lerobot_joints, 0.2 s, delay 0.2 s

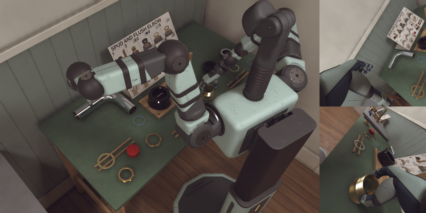R joints 113 38 23 112 -1 -7 -99, 418 -145 840, -1 0 -100, 25 97 0, 53, tips 13 7 105, 20 73 105, 5 73 105, -9 35 49. L joints 166 4 -86 93 -81 -38 -9, 328 481 1270, 0 0 -100, -100 0 0, 81, tips 13 10 103, 18 -89 104, 3 -89 105, -11 -90 102. Torso joints 754. Base. Camera -351 591 2013, 54 -31 -79, -50 -86 0
{"right_j1.pos": 112.9, "right_j2.pos": 37.6, "right_j3.pos": 23.4, "right_j4.pos": 112.4, "right_j5.pos": -0.6, "right_j6.pos": -7.2, "right_j7.pos": -99.4, "right_grip.pos": 66, "right_thumb_x.pos": 13.0, "right_thumb_y.pos": 7.2, "right_thumb_z.pos": 104.6, "right_index_x.pos": 20.0, "right_index_y.pos": 72.7, "right_index_z.pos": 105.4, "right_middle_x.pos": 5.3, "right_middle_y.pos": 72.8, "right_middle_z.pos": 105.1, "right_ring_x.pos": -8.6, "right_ring_y.pos": 34.5, "right_ring_z.pos": 49.2, "left_j1.pos": 165.8, "left_j2.pos": 4.3, "left_j3.pos": -86.4, "left_j4.pos": 93.1, "left_j5.pos": -80.7, "left_j6.pos": -38.2, "left_j7.pos": -9.3, "left_grip.pos": 100, "left_thumb_x.pos": 12.6, "left_thumb_y.pos": 10.3, "left_thumb_z.pos": 103.3, "left_index_x.pos": 17.7, "left_index_y.pos": -89.0, "left_index_z.pos": 104.3, "left_middle_x.pos": 3.3, "left_middle_y.pos": -89.5, "left_middle_z.pos": 105.3, "left_ring_x.pos": -10.5, "left_ring_y.pos": -90.1, "left_ring_z.pos": 102.1, "t1.pos": 753.9, "forward.pos": 0.0, "left.pos": 0.0, "turn_left.pos": 0.0}

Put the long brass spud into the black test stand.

{"right_j1.pos": 120.5, "right_j2.pos": 34.5, "right_j3.pos": 27.5, "right_j4.pos": 117.3, "right_j5.pos": 4.0, "right_j6.pos": -3.0, "right_j7.pos": -85.6, "right_grip.pos": 47, "right_thumb_x.pos": 14.8, "right_thumb_y.pos": 37.9, "right_thumb_z.pos": 98.0, "right_index_x.pos": 18.5, "right_index_y.pos": 57.4, "right_index_z.pos": 103.7, "right_middle_x.pos": 5.2, "right_middle_y.pos": 56.6, "right_middle_z.pos": 101.5, "right_ring_x.pos": -8.6, "right_ring_y.pos": 35.5, "right_ring_z.pos": 47.2, "left_j1.pos": 165.7, "left_j2.pos": 4.4, "left_j3.pos": -86.3, "left_j4.pos": 93.0, "left_j5.pos": -80.6, "left_j6.pos": -38.1, "left_j7.pos": -9.3, "left_grip.pos": 100, "left_thumb_x.pos": 12.6, "left_thumb_y.pos": 10.3, "left_thumb_z.pos": 103.3, "left_index_x.pos": 17.7, "left_index_y.pos": -89.0, "left_index_z.pos": 104.3, "left_middle_x.pos": 3.3, "left_middle_y.pos": -89.5, "left_middle_z.pos": 105.3, "left_ring_x.pos": -10.5, "left_ring_y.pos": -90.1, "left_ring_z.pos": 102.1, "t1.pos": 754.1, "forward.pos": 0.0, "left.pos": -0.2, "turn_left.pos": 0.0}
